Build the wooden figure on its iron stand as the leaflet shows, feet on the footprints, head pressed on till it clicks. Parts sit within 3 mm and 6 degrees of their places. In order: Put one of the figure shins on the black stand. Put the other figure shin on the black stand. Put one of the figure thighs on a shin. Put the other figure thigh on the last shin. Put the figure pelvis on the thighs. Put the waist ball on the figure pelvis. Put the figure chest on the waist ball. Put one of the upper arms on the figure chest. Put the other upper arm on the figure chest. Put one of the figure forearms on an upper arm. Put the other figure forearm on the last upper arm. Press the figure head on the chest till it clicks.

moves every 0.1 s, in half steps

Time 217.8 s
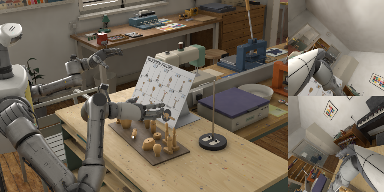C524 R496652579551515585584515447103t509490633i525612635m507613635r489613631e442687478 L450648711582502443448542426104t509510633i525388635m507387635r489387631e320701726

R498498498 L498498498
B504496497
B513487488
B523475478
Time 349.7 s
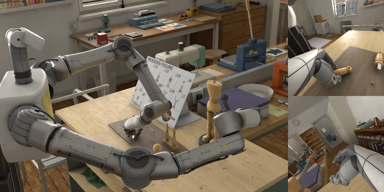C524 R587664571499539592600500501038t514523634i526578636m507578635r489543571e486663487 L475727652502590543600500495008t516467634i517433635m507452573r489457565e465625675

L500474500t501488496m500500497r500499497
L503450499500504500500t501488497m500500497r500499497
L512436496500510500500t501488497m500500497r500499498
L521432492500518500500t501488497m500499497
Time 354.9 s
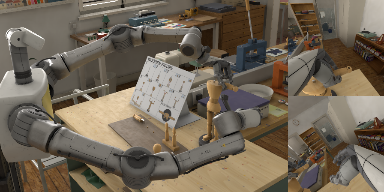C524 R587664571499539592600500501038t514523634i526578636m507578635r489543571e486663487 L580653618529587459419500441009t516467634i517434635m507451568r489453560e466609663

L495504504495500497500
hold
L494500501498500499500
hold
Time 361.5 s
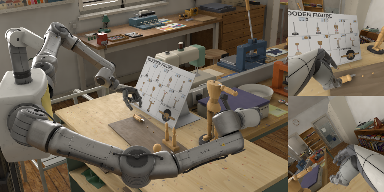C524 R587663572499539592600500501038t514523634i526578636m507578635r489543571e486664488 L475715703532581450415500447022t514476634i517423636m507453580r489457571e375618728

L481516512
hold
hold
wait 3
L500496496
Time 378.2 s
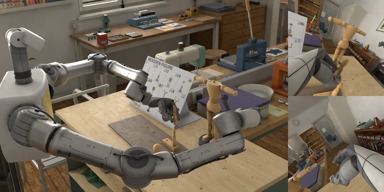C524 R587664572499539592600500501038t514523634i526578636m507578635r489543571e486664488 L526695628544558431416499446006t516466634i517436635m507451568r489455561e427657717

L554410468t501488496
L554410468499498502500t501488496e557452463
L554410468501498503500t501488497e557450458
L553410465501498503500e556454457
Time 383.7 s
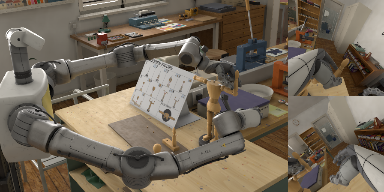C524 R587664571499539592600500501038t514523634i526578636m507578635r489543571e486663487 L586650609546561435421494439017t515473634i516427636m507452573r489455566e468632670

Lm500501507r500501506
Lm500500506
L491484511r500501503
L481466523t500501500i500499500
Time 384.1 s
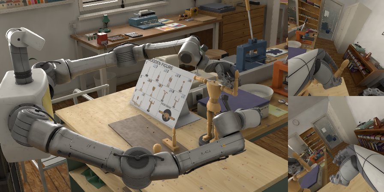C524 R587664571499539592600500501038t514523634i526578636m507578635r489543571e486663487 L586648610546561435421494439016t515472634i516426636m507453579r489456571e468632671

L462458530m499500501
L446462529500502500500i500499500
L426482519500504500500
L410506504500506500500
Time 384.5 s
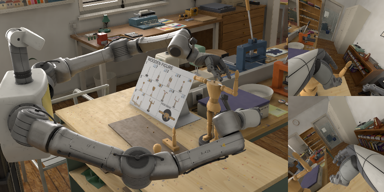C524 R587664571499539592600500501038t514523634i526578636m507578635r489543571e486663487 L574643615546560435421495440018t515473634i516425636m506453580r489457571e462628682

L401530496500508500500
L401544496500510500500
L407556505500510500500
L413566514498510499500
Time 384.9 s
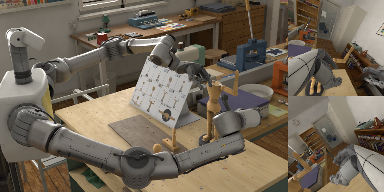C524 R587664571499539592600500501038t514523634i526578636m507578635r489543571e486663487 L554653615543560432417496444018t515473634i516425636m506453580r489457571e453632696

L424576523498510499500
L434584529500510500500
L441588529501510498500
L444590528501512498500
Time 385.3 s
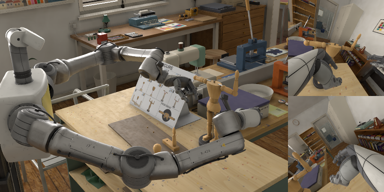C524 R587664572499539592600500501038t514523634i526578636m507578635r489543571e486663488 L541670620540559430414497449018t515473634i516425636m506453580r489457571e443640707

L445590527498512499500
L445590527498510499500
L445592527499510497500
L446590525499510497500
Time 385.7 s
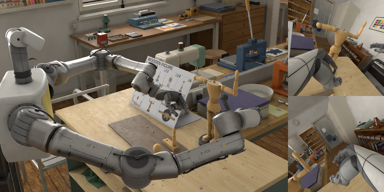C524 R587664572499539592600500501038t514523634i526578636m507578635r489543571e486663488 L530690626535558427410499456018t515473634i516425636m506453580r489457571e432650715

L447588523499510497500
L450586523499510497500
L458574518501508498500
L467556515500506500500
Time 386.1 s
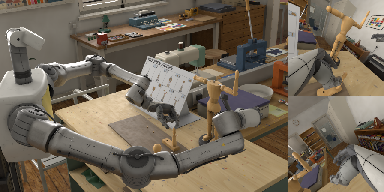C524 R587664572499539592600500501038t514523634i526578636m507578635r489543571e486663488 L520707630531557424408500462018t515473634i516425636m506453580r489457571e422659720

L479532508
hold
hold
hold
hold
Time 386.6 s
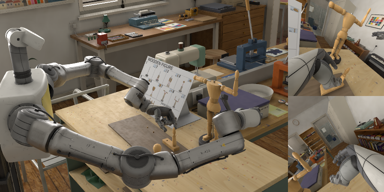C524 R587664572499539592600500501038t514523634i526578636m507578635r489543571e486663488 L518709631531557424407500462018t515473634i516425636m506453580r489457571e420661720

hold
L499498497
hold
L499498497
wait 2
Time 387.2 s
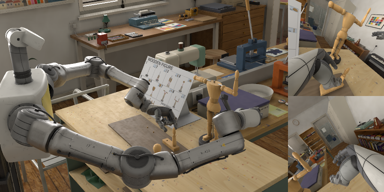C524 R587664572499539592600500501038t514523634i526578636m507578635r489543571e486663488 L519709631531557424407500462018t515473634i516425636m506453580r489457571e421661720

L504516486t500499501i500502500
L509534470500502500500t500497500i500504499
L511542464t501492499i501509498m500500498r500500498
L509536470t500498500i500502500m500500501r500500501
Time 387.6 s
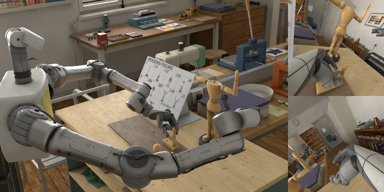C524 R587664572499539592600500501038t514523634i526578636m507578635r489543571e486663488 L521715626530557424407499463012t515470634i517430635m506453579r489457571e424667717

L508530477t500501500i500498500m500500501r500500501
L506524480i499496501
L502516485
hold
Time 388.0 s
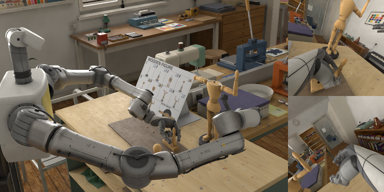C524 R587664572499539592600500501038t514523634i526578636m507578635r489543571e486663488 L522721622530557424407499463014t515470634i516428635m507453580r489457571e426673713

hold
Lt500499500i500502500
Lt501496500i500505500
Li500505500
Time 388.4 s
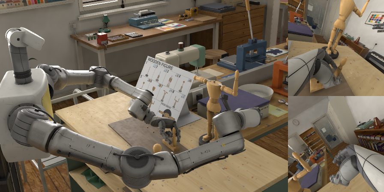C524 R587664572499539592600500501038t514523634i526578636m507578635r489543571e486663488 L522721622530557424407500463011t515468634i517430636m507453580r489457571e426674713

Lt500496500i500506500
Lt500497501i500506500
Lt501497501i501506500
Lt500498499i501504499
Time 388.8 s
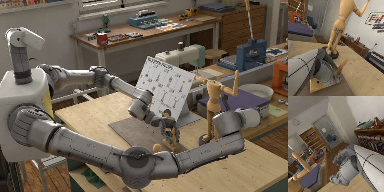C524 R587664572499539592600500501038t514523634i526578636m507578635r489543571e486663488 L522721622530557424407500463007t516467635i517435636m507453580r489457571e426673713

Lt500492497i501508497m500500498r500500498
Lt501487495i502512495m500500496r500500497
Lt501487496r500500497
Lt501486496i502512496m500500497r500500497
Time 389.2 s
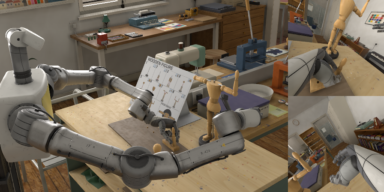C524 R587664572499539592600500501038t514523634i526578636m507578635r489543571e486663488 L522721622530557424407500463005t516465634i517436635m507453577r489456568e426674713

Lt501487496m500500497r500500497
Lt501487496m500500497r500500497
Lt501487496m500500497r500499497
Lt501487496m500500497r500499497
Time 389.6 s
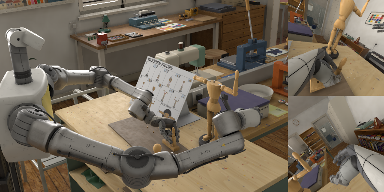C524 R587664572499539592600500501038t514523634i526578636m507578635r489543571e486663488 L522721622530557424407500463005t516465634i517436635m507452573r489456564e426674713

L497494501t501487497m500500497r500499497
L497474501
L500452500t501487496m500500497r500499498
L504436505e515450507
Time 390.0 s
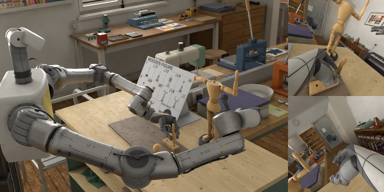C524 R587664572499539592600500501038t514523634i526578636m507578635r489543571e486663488 L523715622530557424407500463005t516465634i517436635m507452570r489455561e427671714

L509430513e516436508
L514418519t502488496m500499499r500499499
L517406525
L519398529500498500500
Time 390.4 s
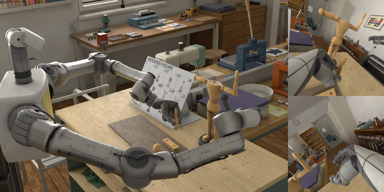C524 R587664572499539592600500501038t514523634i526578636m507578635r489543571e486663488 L526697627530557424407500463005t516465634i517436635m507451568r489454560e428656717

L521396530
L523396531
L523394534497500501500
L525396535497498501500
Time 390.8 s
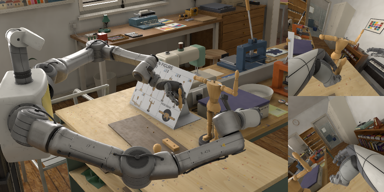C524 R587664572499539592600500501038t514523634i526578636m507578635r489543571e486663488 L532675634531557424408499461005t516465634i517436635m507451568r489454560e427639719

L527398539
L529402540
L532404546498498499500
L538414552
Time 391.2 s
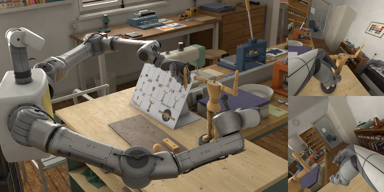C524 R587664572499539592600500501038t514523634i526578636m507578635r489543571e486663488 L539655643532557424408499460005t516465634i517436635m507451568r489454560e426631719

L543422558498496499500
L548436562
L549452562498496499500
L535484549
